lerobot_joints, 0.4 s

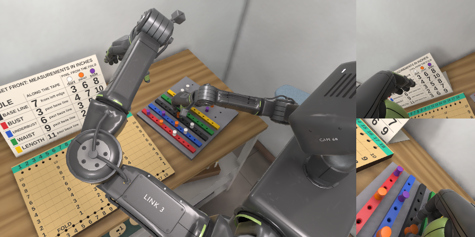R joints 27 33 -39 99 19 -70 41, 525 -204 47, 1 0 -100, 100 -1 1, 1, tips 15 35 124, 16 57 125, 7 45 63, -10 42 56, -22 42 51. L joints 106 14 -79 82 -111 93 -115, 555 3 430, 0 0 -100, -100 0 0, 96, tips 15 12 123, 21 -106 124, 4 -106 125, -13 -107 122, -28 -104 102. Torso joints 469. Base. Camera 98 374 988, 35 -48 -81, -74 -67 7
{"right_j1.pos": 27.1, "right_j2.pos": 33.4, "right_j3.pos": -39.1, "right_j4.pos": 98.5, "right_j5.pos": 18.8, "right_j6.pos": -69.5, "right_j7.pos": 40.6, "right_grip.pos": 1, "right_thumb_x.pos": 15.2, "right_thumb_y.pos": 34.7, "right_thumb_z.pos": 124.0, "right_index_x.pos": 16.0, "right_index_y.pos": 56.9, "right_index_z.pos": 125.0, "right_middle_x.pos": 6.8, "right_middle_y.pos": 45.0, "right_middle_z.pos": 62.8, "right_ring_x.pos": -10.4, "right_ring_y.pos": 42.0, "right_ring_z.pos": 56.2, "right_little_x.pos": -21.8, "right_little_y.pos": 41.6, "right_little_z.pos": 51.2, "left_j1.pos": 106.1, "left_j2.pos": 13.9, "left_j3.pos": -78.7, "left_j4.pos": 81.6, "left_j5.pos": -111.0, "left_j6.pos": 92.7, "left_j7.pos": -114.9, "left_grip.pos": 100, "left_thumb_x.pos": 15.0, "left_thumb_y.pos": 12.0, "left_thumb_z.pos": 123.1, "left_index_x.pos": 21.1, "left_index_y.pos": -105.6, "left_index_z.pos": 124.2, "left_middle_x.pos": 3.9, "left_middle_y.pos": -106.2, "left_middle_z.pos": 125.3, "left_ring_x.pos": -12.6, "left_ring_y.pos": -106.9, "left_ring_z.pos": 121.5, "left_little_x.pos": -28.2, "left_little_y.pos": -104.4, "left_little_z.pos": 102.2, "t1.pos": 468.8, "forward.pos": 0.0, "left.pos": 0.0, "turn_left.pos": 0.0}

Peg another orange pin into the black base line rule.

{"right_j1.pos": 27.0, "right_j2.pos": 33.3, "right_j3.pos": -39.2, "right_j4.pos": 97.8, "right_j5.pos": 18.6, "right_j6.pos": -69.0, "right_j7.pos": 40.5, "right_grip.pos": 0, "right_thumb_x.pos": 15.7, "right_thumb_y.pos": 39.1, "right_thumb_z.pos": 123.0, "right_index_x.pos": 16.5, "right_index_y.pos": 52.7, "right_index_z.pos": 124.4, "right_middle_x.pos": 6.8, "right_middle_y.pos": 45.0, "right_middle_z.pos": 62.8, "right_ring_x.pos": -10.0, "right_ring_y.pos": 41.6, "right_ring_z.pos": 56.5, "right_little_x.pos": -21.4, "right_little_y.pos": 41.6, "right_little_z.pos": 51.1, "left_j1.pos": 106.0, "left_j2.pos": 13.8, "left_j3.pos": -78.8, "left_j4.pos": 81.2, "left_j5.pos": -111.0, "left_j6.pos": 92.6, "left_j7.pos": -115.1, "left_grip.pos": 100, "left_thumb_x.pos": 15.0, "left_thumb_y.pos": 12.0, "left_thumb_z.pos": 123.1, "left_index_x.pos": 21.1, "left_index_y.pos": -105.6, "left_index_z.pos": 124.2, "left_middle_x.pos": 3.9, "left_middle_y.pos": -106.2, "left_middle_z.pos": 125.3, "left_ring_x.pos": -12.6, "left_ring_y.pos": -106.9, "left_ring_z.pos": 121.5, "left_little_x.pos": -28.2, "left_little_y.pos": -104.4, "left_little_z.pos": 102.2, "t1.pos": 468.7, "forward.pos": 0.0, "left.pos": 0.0, "turn_left.pos": 0.0}
